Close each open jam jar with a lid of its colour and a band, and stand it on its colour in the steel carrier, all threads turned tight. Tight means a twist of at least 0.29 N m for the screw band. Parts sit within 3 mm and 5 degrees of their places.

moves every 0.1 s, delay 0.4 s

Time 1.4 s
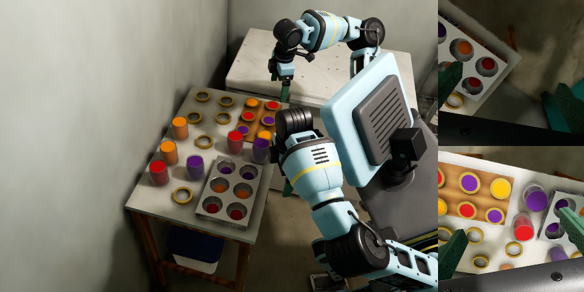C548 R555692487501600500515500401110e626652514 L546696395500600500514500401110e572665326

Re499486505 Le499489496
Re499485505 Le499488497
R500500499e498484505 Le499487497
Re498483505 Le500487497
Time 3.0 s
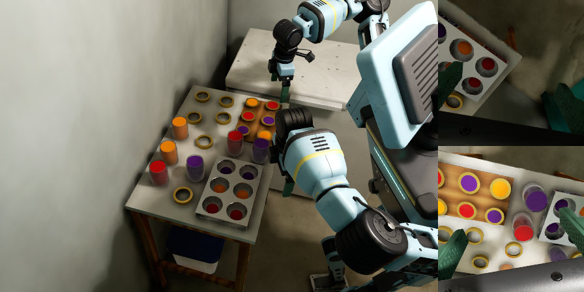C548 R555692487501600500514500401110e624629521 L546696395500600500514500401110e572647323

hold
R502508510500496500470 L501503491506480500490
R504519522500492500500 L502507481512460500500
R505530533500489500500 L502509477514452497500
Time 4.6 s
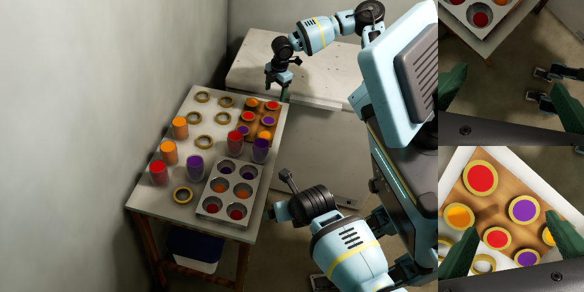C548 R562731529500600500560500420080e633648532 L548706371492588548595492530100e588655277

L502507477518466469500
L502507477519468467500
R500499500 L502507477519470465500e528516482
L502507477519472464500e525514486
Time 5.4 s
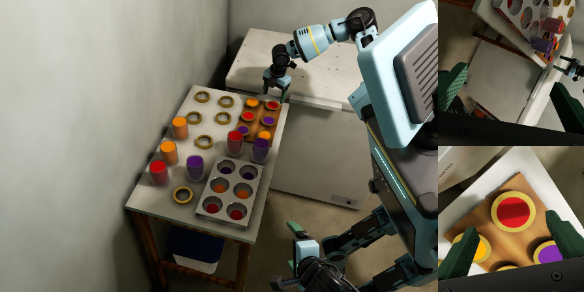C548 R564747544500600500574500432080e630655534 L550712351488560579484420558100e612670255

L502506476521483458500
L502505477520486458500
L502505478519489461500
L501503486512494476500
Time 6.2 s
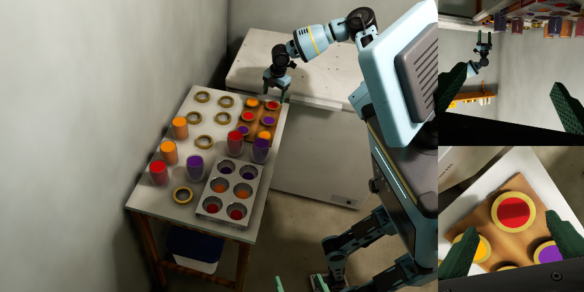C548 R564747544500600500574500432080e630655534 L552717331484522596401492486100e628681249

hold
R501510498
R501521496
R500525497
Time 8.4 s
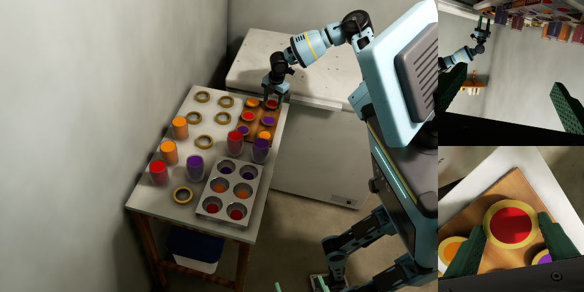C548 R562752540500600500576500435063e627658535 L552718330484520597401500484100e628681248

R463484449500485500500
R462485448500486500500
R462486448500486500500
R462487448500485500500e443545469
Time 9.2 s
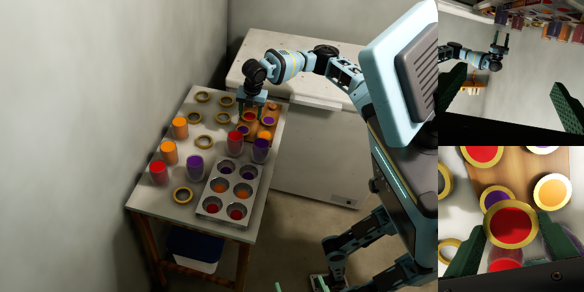C548 R532735498500600500596500474063e601693530 L552718330484520597401500484100e628681248

Re497499498
hold
hold
R501511502501499501500
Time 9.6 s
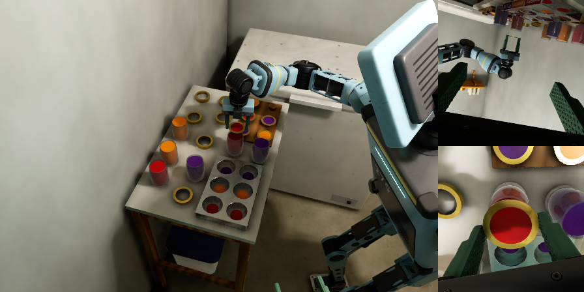C548 R520733481500600500600500492063e583698519 L552718330484520597401500484100e628682248

R502520503
R502519503501500500500
R501511501
R500506500
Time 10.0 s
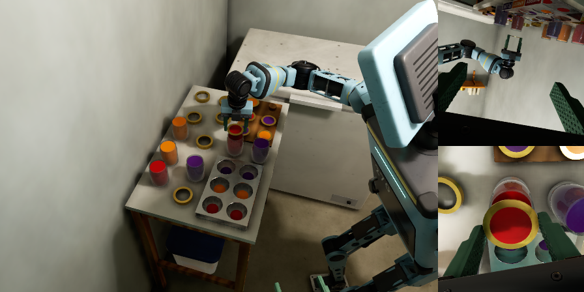C548 R519733480500600500600500493063e582698519 L552718330484520597401500484100e628681248

hold
hold
hold
R500500499500501500523
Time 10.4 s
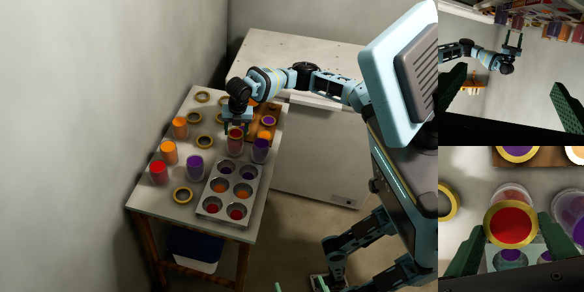C548 R519740481500600501600501493063e584700520 L552718330484520597401500484100e628681248

hold
hold
R499498501
R495488502500496500500
R487480504500490500500
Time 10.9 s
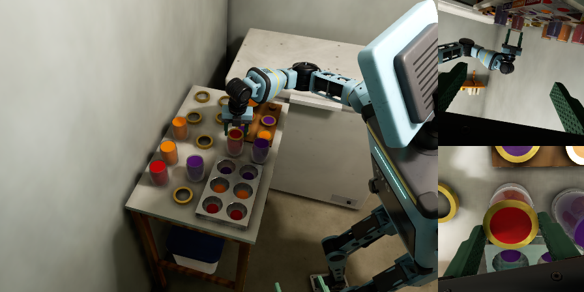C548 R519741481500600501600501493064e584700520 L552718330484520597401500484100e628681248

R470483510500481500500
R454491515500474499500
R448502516500473499500
R451511516500474500500
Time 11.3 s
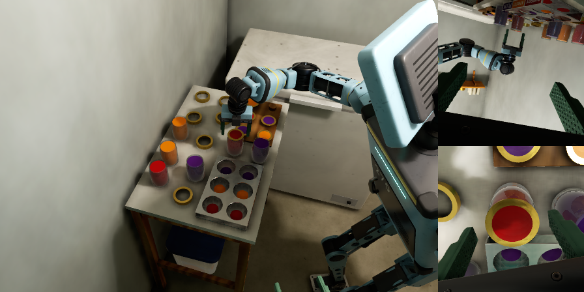C548 R519739481500600501600500495086e583700519 L552718330484520597401500484100e628681248

R461525514500475500500
R473540510500478500500
R485545505501486501500
R494539502
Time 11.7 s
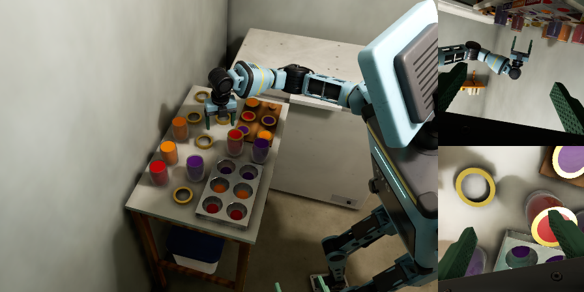C548 R501734487500600500596500528086e572698510 L552718330484520597401500484100e628681248

R499525501500499501500
hold
R500502500
hold
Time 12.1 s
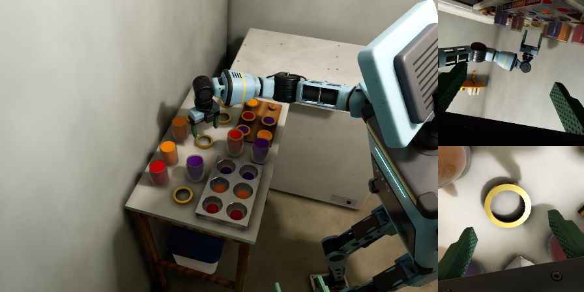C548 R489749491501600500583500555086e564700500 L552718330484520597401500484100e628681248

hold
hold
R499507500
R499514499
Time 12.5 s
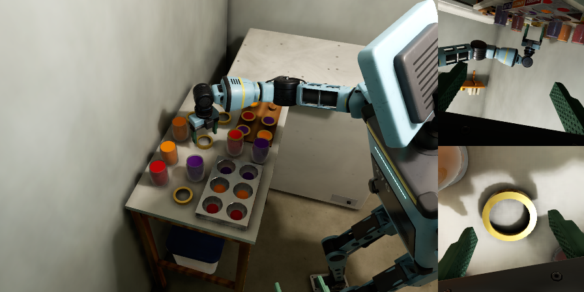C548 R488755491500600500583500556086e565702499 L552718330484520597401500484100e628681248

R499520499
R499519500
R500513500
hold
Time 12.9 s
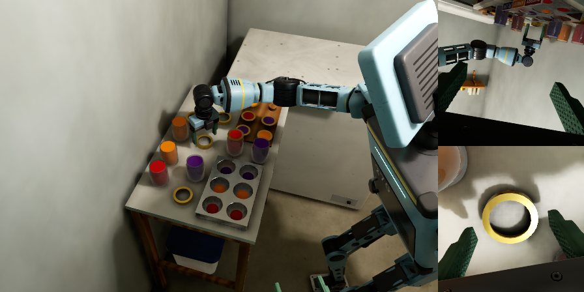C548 R488757491500600500583500556086e565703499 L552718330484520597401500484100e628681248

hold
hold
R500500500500501500472
hold
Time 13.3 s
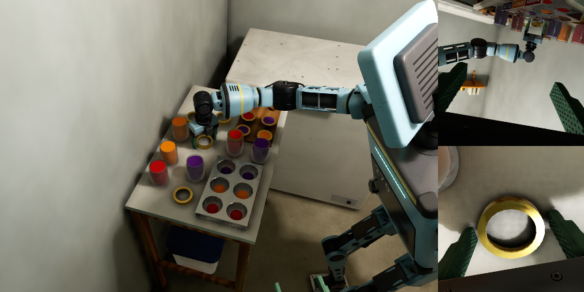C548 R488764491500600499583500556086e564705497 L552718330484520597401500484100e628681248

hold
hold
hold
R500497500
R500483500
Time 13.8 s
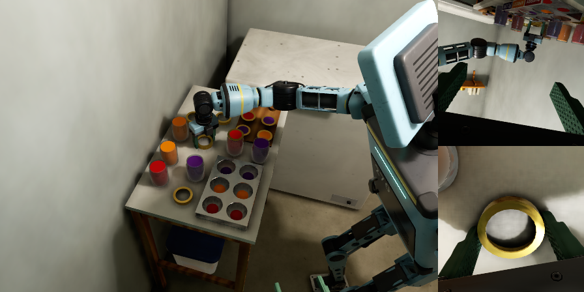C548 R488764491500600499583500555070e564705497 L552718330484520597401500484100e628681248

R500465500500499500500
R501449500500497500500e499477510
R505442498500493500500
R519453494500486499500
R535470489500479499500
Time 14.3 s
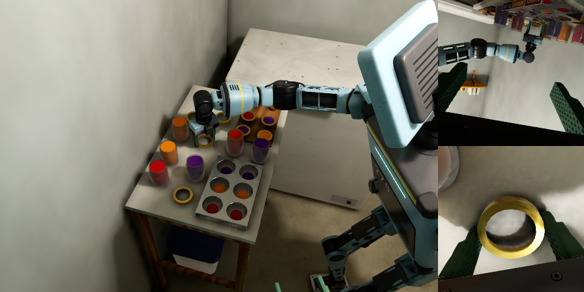C548 R488761491500600500583500555070e564704497 L552718330484520597401500484100e628681248

R546483486500475500500
R553491484499472500500
R551500484499473499500
R540508487499478498500
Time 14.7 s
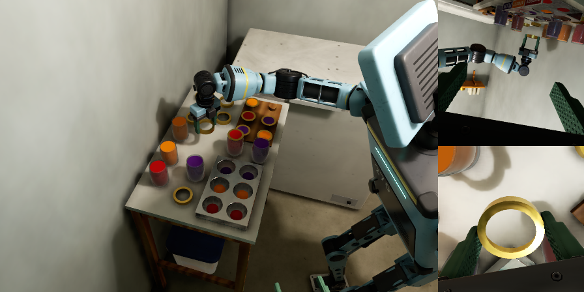C548 R492739490500600500576500565070e566696504 L552718330484520597401500484100e628681248

R526511491499485498500
R511507496
R502502499500498500500
hold
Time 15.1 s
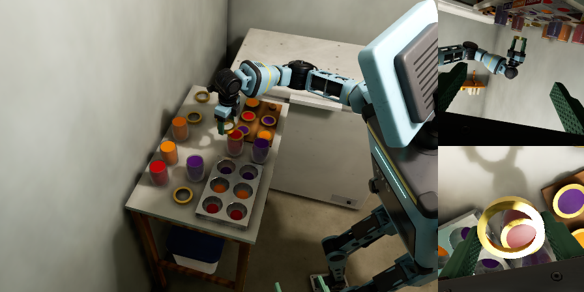C548 R513734483499600500546500589070e580696517 L552718330484520597401500484100e628681248

R500500500500500500500
R500503500
R500507501
R500510501
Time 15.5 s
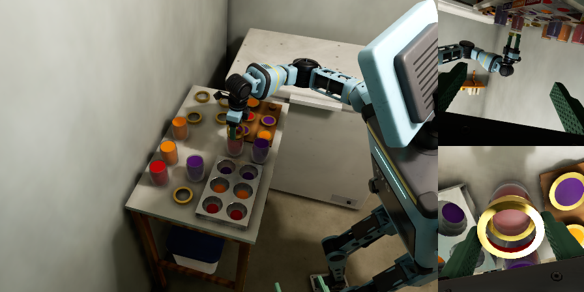C548 R519737481500600500533500594070e584697520 L552718330484520597401500484100e628681248

R500508500
R500506500
R500505499
R500504499
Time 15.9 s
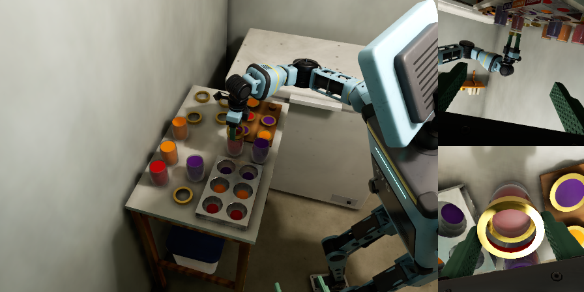C548 R519738481500600500533500594070e584697520 L552718330484520597401500484100e628681248

R500502500
hold
hold
hold
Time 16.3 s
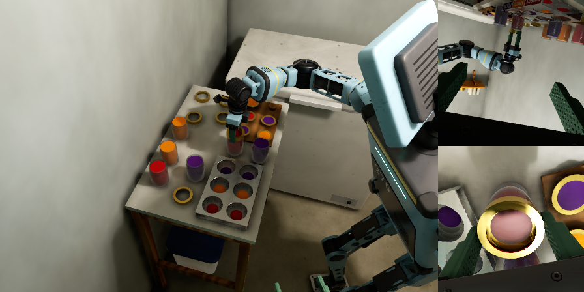C548 R519741481500600500533500594070e584698520 L552718330484520597401500484100e628681248

R500503500500511500500
R500505500500524500500
R500504500500539500500e500500500
R500502500500550500500
R500502500500555500500
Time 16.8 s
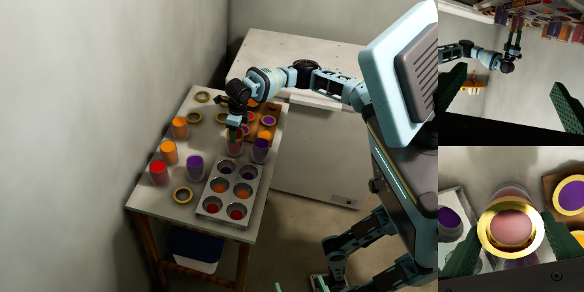C548 R519742481500600500533500594070e584698520 L552718330484520597401500484100e628681248

R500502499500556500500
R500502500500556500500
R500502500500555501500
R500502500500555501500e500501500
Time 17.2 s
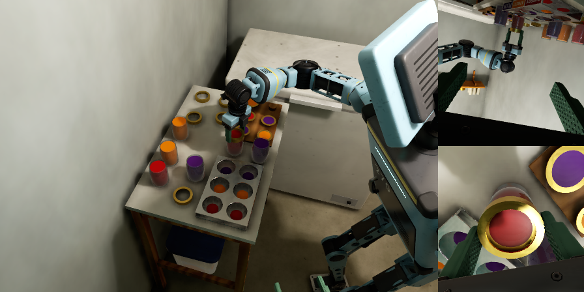C548 R519743481500600500576500565070e584698520 L552718330484520597401500484100e628681248

R500502499500556500500
R500502499500557500500
R499502499500555501500
R499502500500556501500
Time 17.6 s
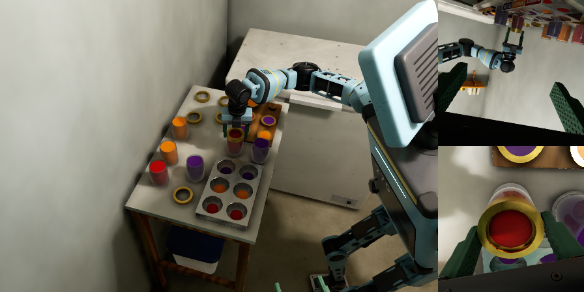C548 R519743481500600500599500486070e585700520 L552718330484520597401500484100e628681248

R499502500500556500500
R499502500500556500500e500502499
R500502499500555501500
R500503500500555501500
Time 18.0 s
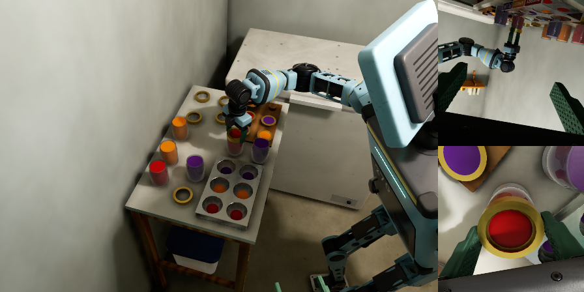C548 R519743481500600500556500417070e584702519 L552718330484520597401500484100e628681248

R500502500500556500500
R500502500500556500500
R500502500500556500500
R500502500500556500500e499504498
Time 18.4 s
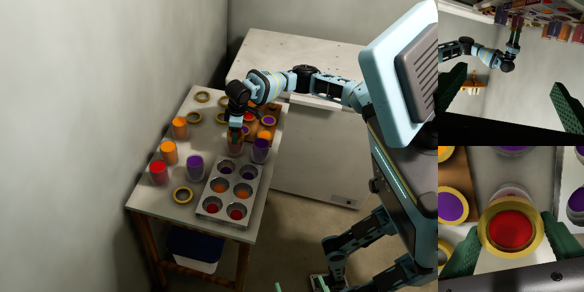C548 R519743481500600500477500403070e585703519 L552718330484520597401500484100e628681248

R500502500500556500500
R500502500500555500500
R500502500500552500500
R500501500500533500500
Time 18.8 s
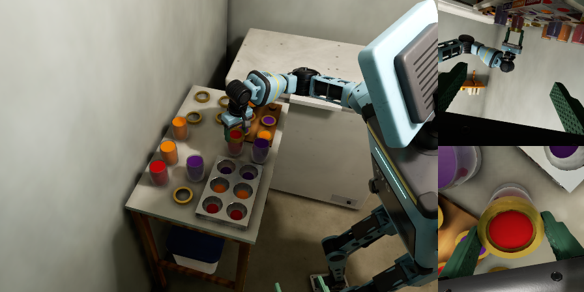C548 R519743481500600500412500452070e585706518 L552718330484520597401500484100e628681248

hold
hold
hold
R500487498500492500500e497486504
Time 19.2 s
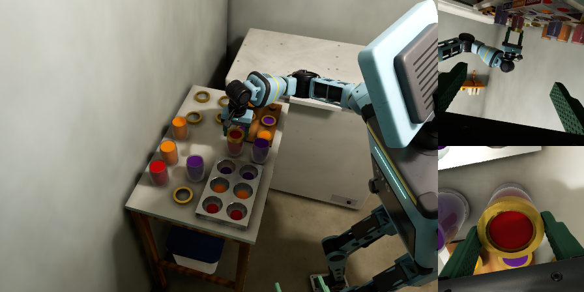C548 R519743481500600500405500531070e585708517 L552718330484520597401500484100e628681248

R500473495500481500500e494474506
R501465487500465500500e491469505
R504468478500450500500e489472501
R506473471500443500500e487480496
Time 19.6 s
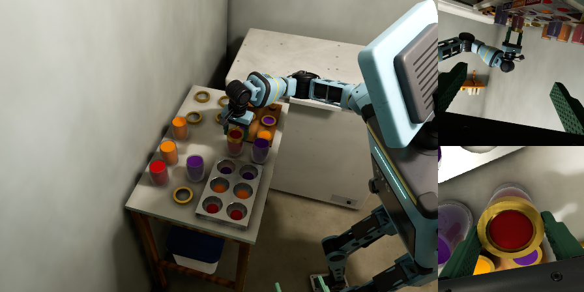C548 R519743481500600500409500541070e585709517 L552718330484520597401500484100e628681248

R506477468500442500500e487482494
R506481466500442500500e486484492
R506482466500443500500e485484490
R507484465500442500500e484484488
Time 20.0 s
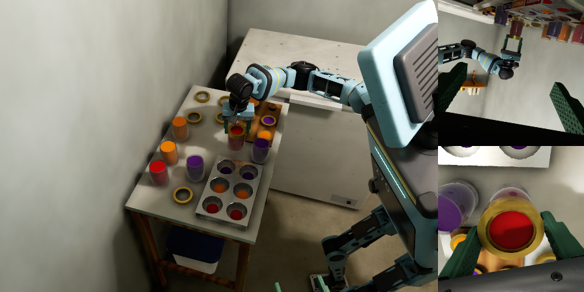C548 R520732476500600501400500492070e581697518 L552718330484520597401500484100e628681248

R507485465500443500500e484485487
R507485465500442500500e484483486
R508486464500442499500e483485483
R508486464500443500500e484484482
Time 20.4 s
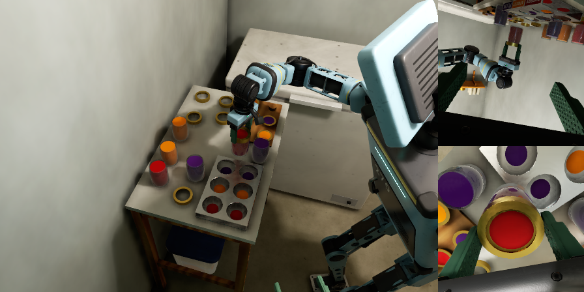C548 R523724462500600501442500418070e575690514 L552718330484520597401500484100e628681248

R507488464500442500500e484486481
R507488464500442500500e484484479
R508489464501442500500e484485477 L500500503
R507487464500442501500e485488476 L496499517
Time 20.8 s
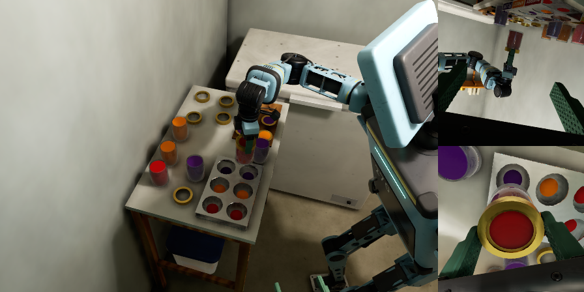C548 R527718446500600500525500403070e567683508 L552718330484520597401500484100e628681248

R508489464500442500500e486485474 L493499535500499500500
R507489464500443500500e487485473 L489498550500498500500
R507489464500442500500e487489471 L487499559500497500500
R508490464500442500500e488490470 L487500561
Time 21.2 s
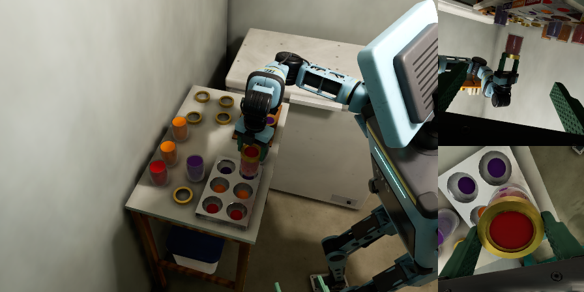C548 R530713431500600500590500457070e560677499 L552718330484520597401500484100e627681248

R508490464500443500500e490487470 L487498561500498500500
R508490463500442501500e491488468 L487498563500498500500
R507491465500443501500e492494468 L487499560500498500500
R507491466500446500500e493495467 L489499552
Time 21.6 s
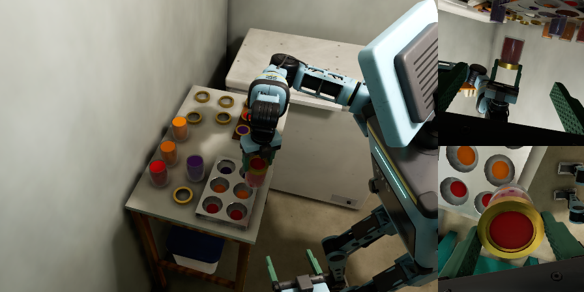C548 R533709415500600500591500542070e554671486 L547717350482520596402500482100e615682253

R506492471500453500500e497487474 L492499540
R505495482500472500500e500486486 L496500522
R502497494500491500500
hold
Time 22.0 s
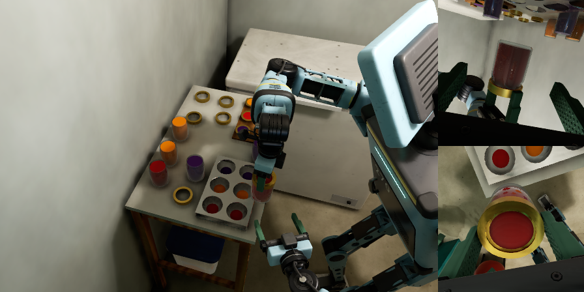C548 R537705399500600500526500596070e550667473 L541717377480520596402500480100e596684265

R500499501500500500500
L499500501
L496501509
L493501516
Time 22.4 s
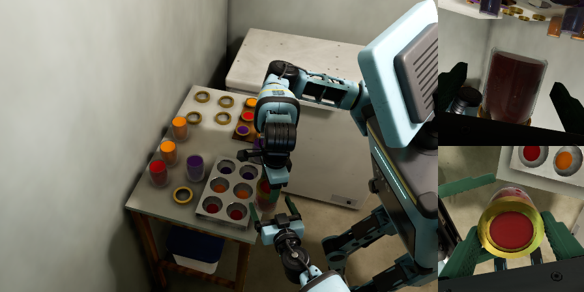C548 R539703391500600500482500598070e550663465 L539716388480520596402500479100e589685272

L494501516
L497500511
hold
hold
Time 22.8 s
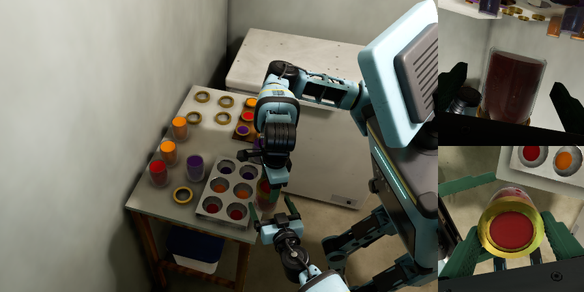C548 R539703391500600500482500598070e550663465 L538717389479520596402500479100e588686273

L500500500
hold
L500500500500500500463
L500500500
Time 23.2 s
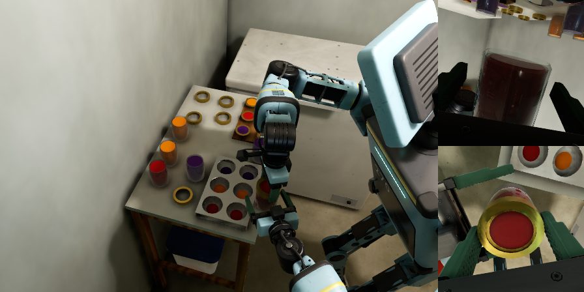C548 R538704391501600500482500598070e550663465 L537717394480520596402500479100e584686277

R500498500500501500500
hold
hold
hold
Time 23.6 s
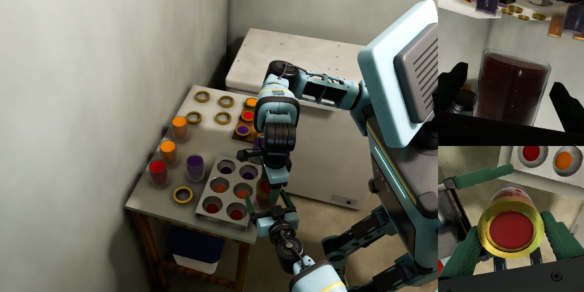C548 R538704391501600500482500598070e550663465 L537717394479520596402500479092e584686277

R501499500500504500500
R501499500500521500500
R500499500500540500500
R500499500500550500500e502492502
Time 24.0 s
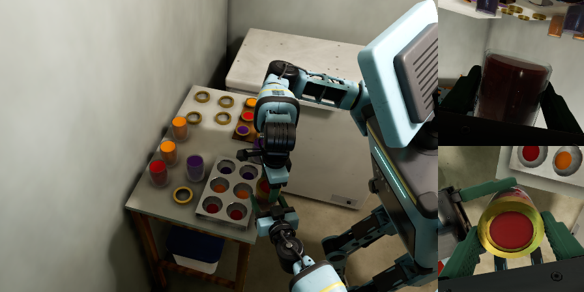C548 R538703391500600500483500599070e550663465 L537717394480520596402500479067e584686277

R500499500500553500500
R501499500500553500500
R501499500500552500500e502492501
R501499500500552500500
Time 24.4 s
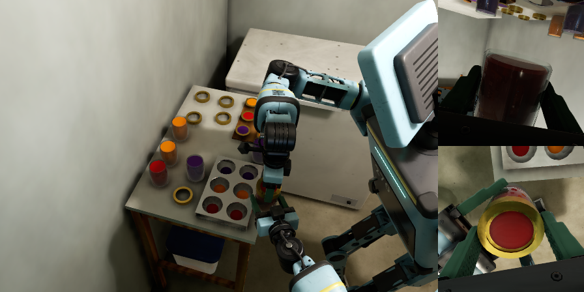C548 R538704391500600500523500597070e550663465 L537717394480520596402500479067e584686277

R500499500500553500500
R500500500500553500500e502490499
R500499500500553500500
R501498500500552500500
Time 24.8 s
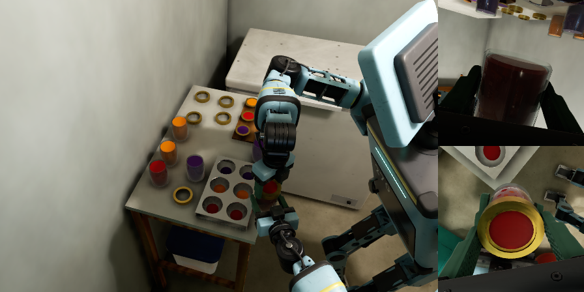C548 R538704391500600499586500551070e551660466 L537717394480520596402500479067e584686277

R501498500500552500500e503489498
R499499500500555500500
R500499500500554501500
R500500500500550501500e503491500
